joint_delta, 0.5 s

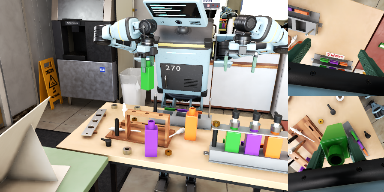R joints 139 35 -86 106 110 -100 9, 450 -136 269, 0 0 -100, -91 42 0, 50. L joints 142 58 -87 109 -69 108 -125, 441 300 292, 0 0 -100, 0 100 0, 110. Torso joints 383. Base. Camera 1664 152 576, -91 -23 -34, -24 97 0

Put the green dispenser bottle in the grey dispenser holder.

R479338499374473519378496 L501500501500501501500500 T499
